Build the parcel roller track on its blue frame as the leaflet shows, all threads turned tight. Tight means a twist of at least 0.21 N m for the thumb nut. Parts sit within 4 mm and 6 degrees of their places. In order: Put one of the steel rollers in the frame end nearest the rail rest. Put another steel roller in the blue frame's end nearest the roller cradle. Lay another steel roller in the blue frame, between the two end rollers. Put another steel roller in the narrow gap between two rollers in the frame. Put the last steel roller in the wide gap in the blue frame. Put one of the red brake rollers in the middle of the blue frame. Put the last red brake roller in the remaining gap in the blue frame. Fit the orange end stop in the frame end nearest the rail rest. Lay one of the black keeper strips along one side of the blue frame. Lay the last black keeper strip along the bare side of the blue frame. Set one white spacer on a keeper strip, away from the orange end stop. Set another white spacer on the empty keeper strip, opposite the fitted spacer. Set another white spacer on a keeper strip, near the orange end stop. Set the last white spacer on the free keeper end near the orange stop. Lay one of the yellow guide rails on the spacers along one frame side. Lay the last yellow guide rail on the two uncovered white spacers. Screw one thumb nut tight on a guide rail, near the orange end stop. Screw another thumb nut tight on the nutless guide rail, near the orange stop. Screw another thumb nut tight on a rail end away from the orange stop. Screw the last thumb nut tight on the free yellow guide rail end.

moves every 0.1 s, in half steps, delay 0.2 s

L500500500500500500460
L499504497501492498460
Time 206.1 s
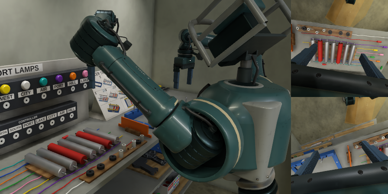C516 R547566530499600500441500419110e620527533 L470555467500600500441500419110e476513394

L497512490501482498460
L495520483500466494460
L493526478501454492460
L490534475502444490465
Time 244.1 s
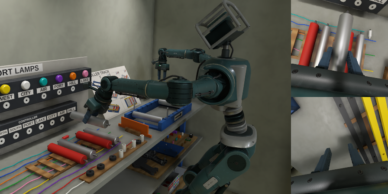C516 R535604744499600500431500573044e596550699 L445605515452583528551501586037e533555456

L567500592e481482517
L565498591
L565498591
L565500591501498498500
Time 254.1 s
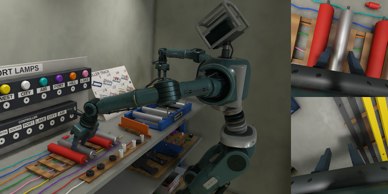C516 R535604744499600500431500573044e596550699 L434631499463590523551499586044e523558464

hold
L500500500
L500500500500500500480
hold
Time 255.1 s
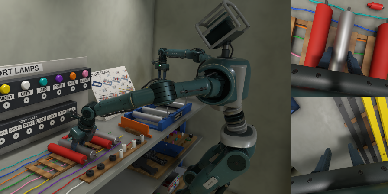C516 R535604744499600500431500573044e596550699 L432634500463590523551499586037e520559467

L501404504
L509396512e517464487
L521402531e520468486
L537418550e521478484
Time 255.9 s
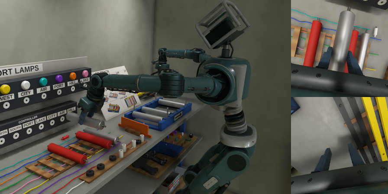C516 R535604744499600500431500573044e596550700 L441606512462590522551500586037e526551462

L566500588
L564498587
L564498587e481480523
L566498588e476474530
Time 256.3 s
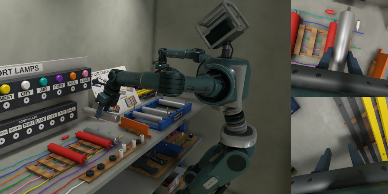C516 R535604744499600500431500573044e596550700 L456605531462590522551500586037e526549462

L566498588e472474537
L566498588e470472542
L566500588500498500500
L567498586
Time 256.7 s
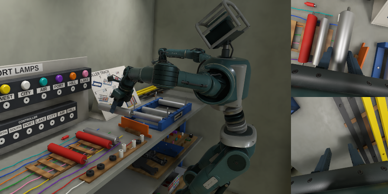C516 R535604744499600500431500573044e596550700 L470605550462590522551500586037e521544468

L568498588
L566498588e465470579
L566498588e469468587
L566498588e473472592
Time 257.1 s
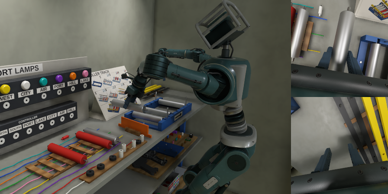C516 R535604744499600500431500573044e596550700 L484605568462590521550501587037e513539482

L567500586e479476599
L567498586e484480603
L566498588e490484605
L564500587e497488607
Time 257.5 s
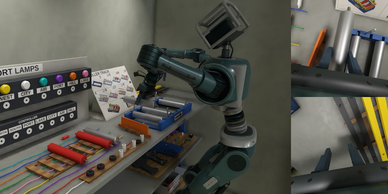C516 R535604744499600500431500573044e596550700 L499605587462590521550501587037e508532502

L563514580e502498605
L555532571e505510598
L538556548e500530577
L519576524e494542551
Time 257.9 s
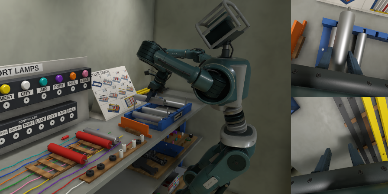C516 R535604744499600500431500573044e596550700 L512608604462590521550501587037e507530525

L506578506e491544531
L502566501e493538521
L500538500e496522511
L500512500
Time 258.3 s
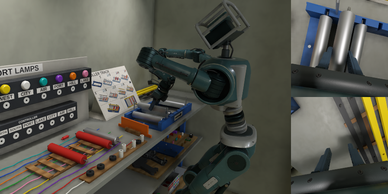C516 R535604744499600500431500573044e596550700 L516623610462590521550500587037e506538538

hold
L501498498
hold
L499500497
L499502497
L501506498
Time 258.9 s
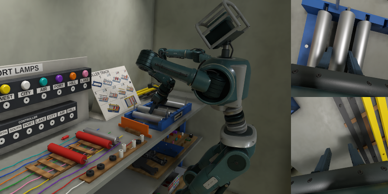C516 R535604744499600500431500573044e596550699 L516626609462590522550500587037e505541540

L500510500
L500510500
L500510500
L502510501
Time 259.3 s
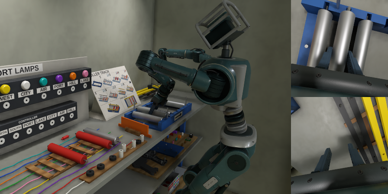C516 R535604744499600500431500573044e596550700 L516628609462590522550500587037e505542540

L500510500
L500510500
L501510498
L501508498
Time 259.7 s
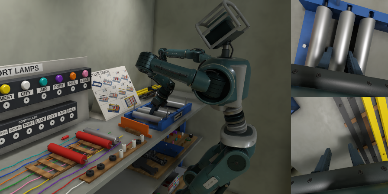C516 R535604744499600500431500573044e596550699 L516630609463590521550500587037e505544540

hold
hold
L500502500500500500510
L500502500500500500507
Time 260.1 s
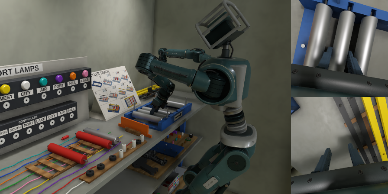C516 R535604744499600500431500573044e596550700 L516632609462590522550500587037e505545541

hold
hold
L500498500
L500472500
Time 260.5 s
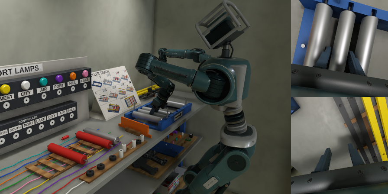C516 R535604744499600500431500573044e596550700 L516632609462590522550500587044e505545541

L500438500e506458483
L499410497e511440474
L498398495e513436464
L482408472
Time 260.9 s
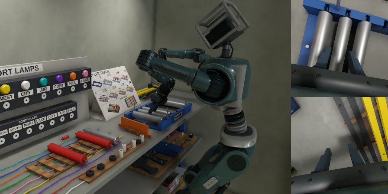C516 R535604744499600500431500573044e596550700 L516623609462590522550500587044e505541539

L463430442
L448460420
L443486409
L440500406e506510383
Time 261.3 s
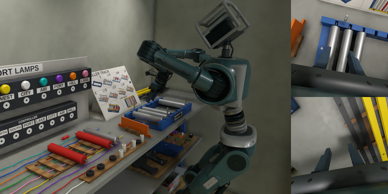C516 R535604744499600500431500573044e596550700 L511606601462590522550500587044e507530526

L439502404e517512383
L439502404e523520383
L441502404e529528389
L441502404e537530397
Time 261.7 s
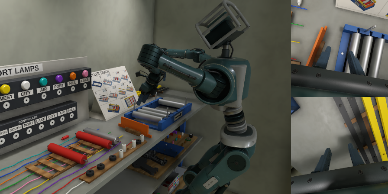C516 R535604744499600500431500573044e596550700 L498605581462590522550500587044e508532501

L439502404500502500500e544536401
L438502405e547536411
L438500405
L440502406e546550432
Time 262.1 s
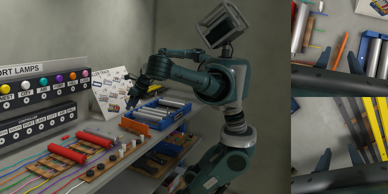C516 R535604744499600500431500573044e596550700 L485605560463590523551499586044e516539477

L441504404
L444522407
L448540415
L460554434
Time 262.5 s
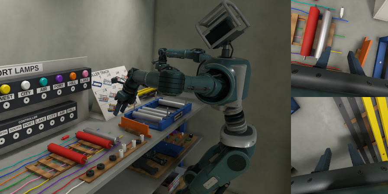C516 R535604744499600500431500573044e596550700 L472606540462590523551499586044e526549462

L474556459
L488538481
hold
L500502500
